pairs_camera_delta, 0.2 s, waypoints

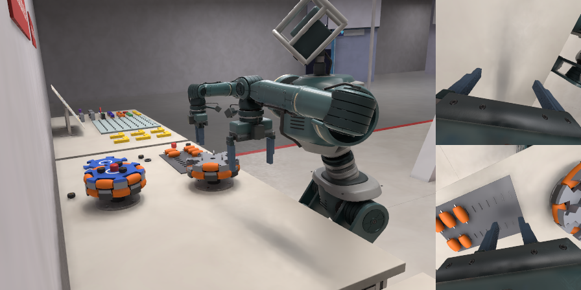R -75 -17 1515, 5 97 25, 30 22 -93, 42. L 94 50 997, 4 96 26, 90 -15 42, 110. Base. Camera 480, -4 -97 -26

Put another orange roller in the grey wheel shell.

R: position x=-8 y=+3 z=+57 rotation rx=-0.2 ry=-4.4 rz=-0.9 | L: position x=+0 y=+0 z=+0 | base forward=+0 left=+0 turn_left=+0.0
